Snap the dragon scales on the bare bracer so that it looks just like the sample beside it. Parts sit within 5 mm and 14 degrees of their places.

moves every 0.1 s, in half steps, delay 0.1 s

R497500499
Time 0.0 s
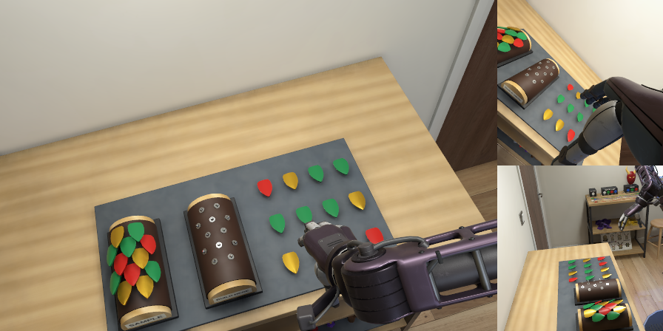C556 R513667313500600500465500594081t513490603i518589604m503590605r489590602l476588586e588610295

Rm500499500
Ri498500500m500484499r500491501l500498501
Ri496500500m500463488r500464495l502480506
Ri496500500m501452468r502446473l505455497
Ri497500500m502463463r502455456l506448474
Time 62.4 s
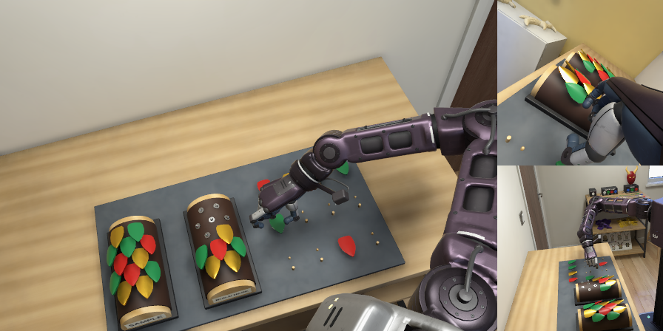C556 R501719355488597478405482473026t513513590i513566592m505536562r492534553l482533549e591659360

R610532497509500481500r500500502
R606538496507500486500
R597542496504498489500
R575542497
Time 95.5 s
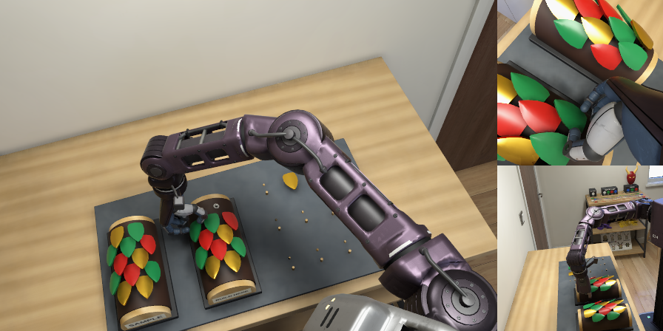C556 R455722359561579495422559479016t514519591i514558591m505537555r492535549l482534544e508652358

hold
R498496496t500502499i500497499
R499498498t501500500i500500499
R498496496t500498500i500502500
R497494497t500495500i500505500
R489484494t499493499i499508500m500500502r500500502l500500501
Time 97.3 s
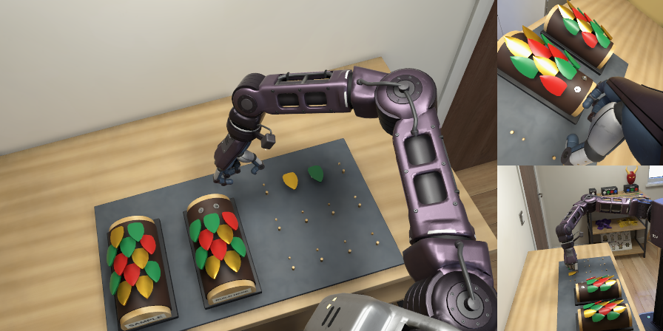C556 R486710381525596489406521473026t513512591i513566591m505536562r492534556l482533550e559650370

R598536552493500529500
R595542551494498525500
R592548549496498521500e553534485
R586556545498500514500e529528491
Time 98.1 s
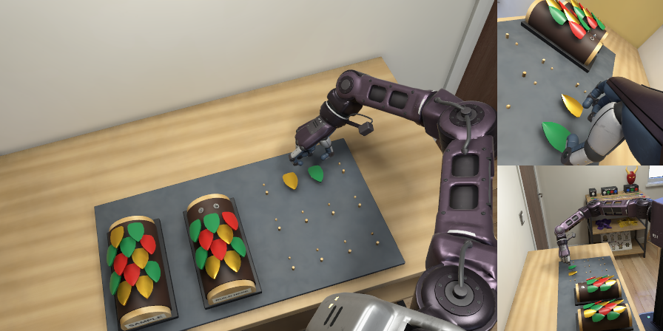C556 R519730400500599483404496472026t513512591i513566591m505536562r492534556l483532550e576665367

hold
hold
R499498498
hold
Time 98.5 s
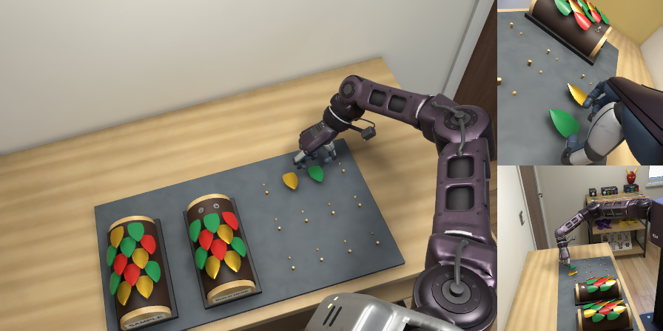C556 R520733401501599483404496472026t513512591i513566591m505536562r492534556l483532550e576665367

hold
R499510498501500497500
R499522498
R501528497
R499526498502500499500
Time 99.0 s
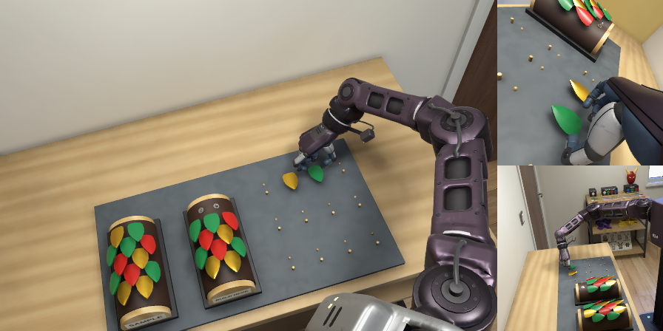C556 R520736401502599484404497472026t513512591i513566591m505536562r492534556l483532550e574667367

R499516498
hold
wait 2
Rt500505499i500495500
hold
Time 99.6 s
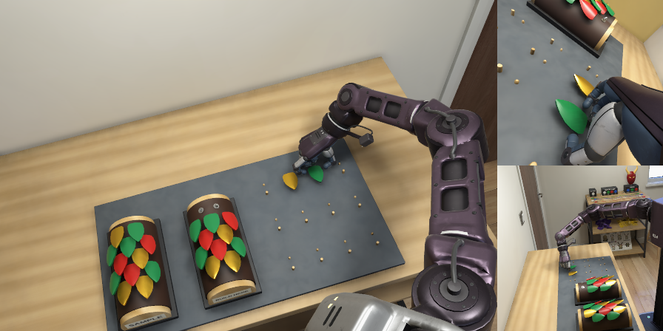C556 R520739401502599484404498472026t513513591i513566591m505536562r492534556l483532550e574668367

Ri501495500
Ri501495500
Rt500501500i500495500
Rt500497500i500495500
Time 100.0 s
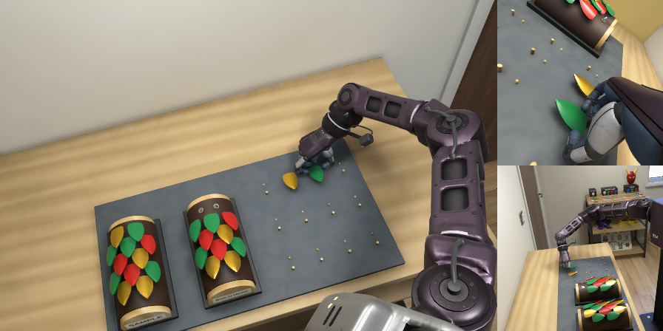C556 R520739401502599484404498472018t513517590i514560591m505536562r492534556l483532550e574668367

Rt500496500i500495500
Rt500501500i500498499
Rt501505499i501497498m500500498r500500497l500500498
R502500499m500500497
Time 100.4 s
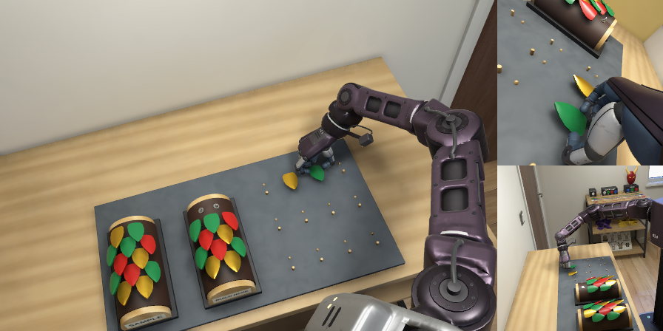C556 R520738401502599484404498472018t513516590i514557592m505536562r492534556l483532550e574668367

Rt501505500i501496499
Rt500503500m500500497r500500498l501500498
R498492496m500500497r500500498
R498480496r500500498l500500498
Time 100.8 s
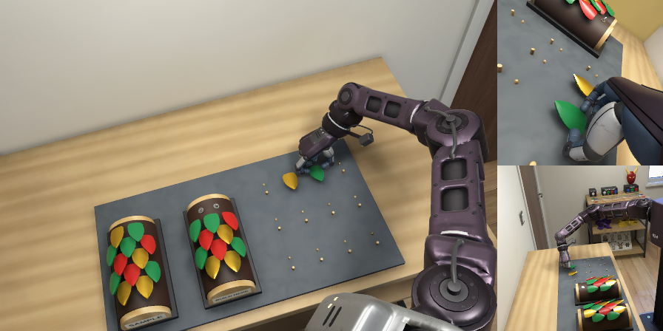C556 R520738401502599484404498472016t514519591i515558592m505536558r492534552l483533547e574668367

R487462491m500500497r500500498l500500498
R469448481499500503500
R448444468496500506500r500500498l500501499
R430444457494500511500e499478503
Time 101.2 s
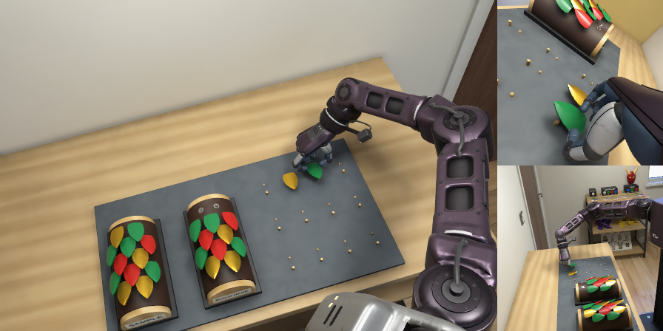C556 R516730398501599484404497472016t514519591i515558592m505536555r492534550l482533545e576664367

R419448451492500517500e493480503
R414454446491500519500t499503498m500501499r499501499l500501499
R412460445489500520500
R409466444489500520500
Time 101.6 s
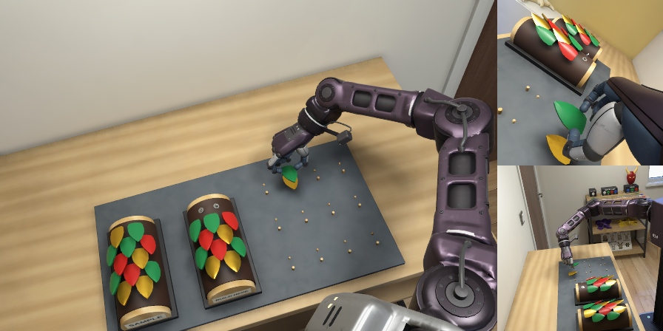C556 R499720388490597478405484473016t514519591i515558592m505537555r492534549l482534544e573662368

R409470444490500518500
R409474444492500517500
R410480446495500513500
R415490448497500508500
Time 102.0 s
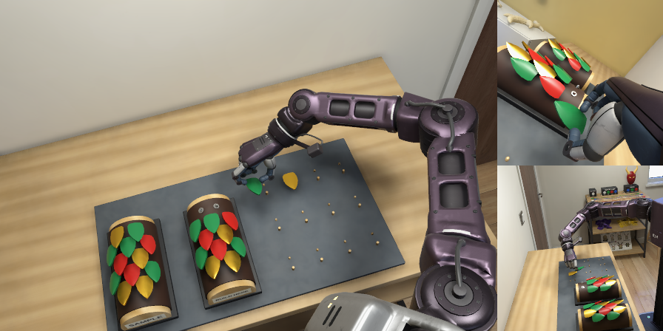C556 R480715377479594472408471474016t514519591i515558592m505537554r491535549l482534544e566664369

R431500459
R453512473499500503500
R474516485
hold
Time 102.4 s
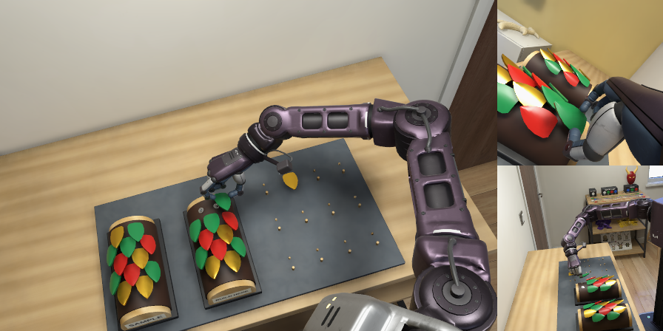C556 R467715370476593471409469474016t514519591i515558592m505537554r491535549l482534544e558666370

hold
hold
hold
R498504496502502499500
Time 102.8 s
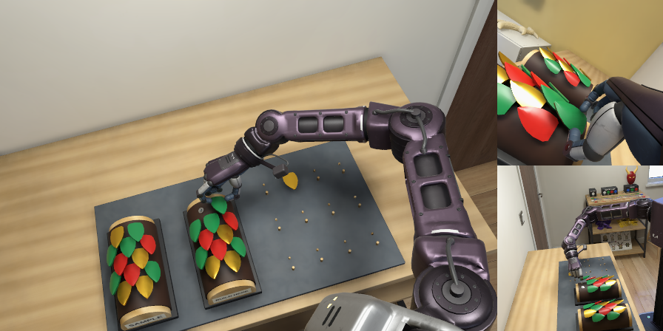C556 R467716370476593471409468474016t514519591i515558592m505537554r491535549l482534544e558666370

R498510495
R498512495
R496512495500502500500
R494514496
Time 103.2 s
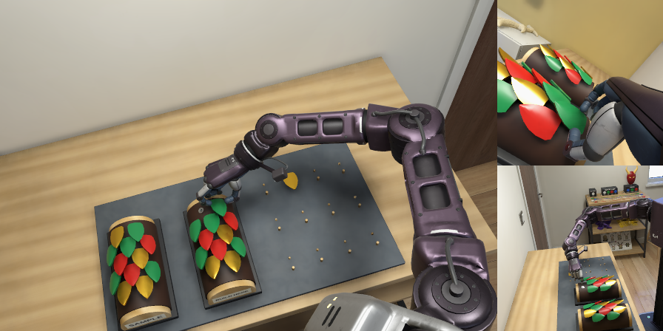C556 R466719369476593472408469475016t514519591i515558592m505537554r491535549l482534544e557667370

R494516496
R494518496
R493524494
R491528495
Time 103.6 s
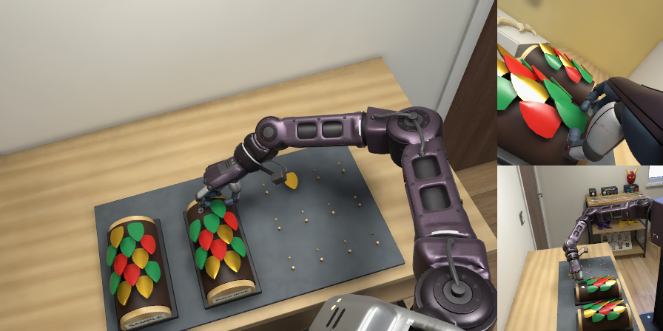C556 R466720369475593472408468476016t515520589i515559591m505537554r491535549l482534544e557669370

R491530495
R491528495
R491526495
R494516496
R498504496
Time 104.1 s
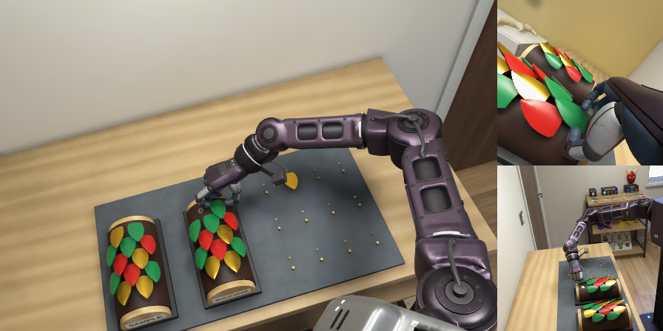C556 R466720369475593472408468476016t515520589i515559590m505537554r491535549l482534544e556669370

R501496497e503490503
R501492497e505486502
R501492497
hold
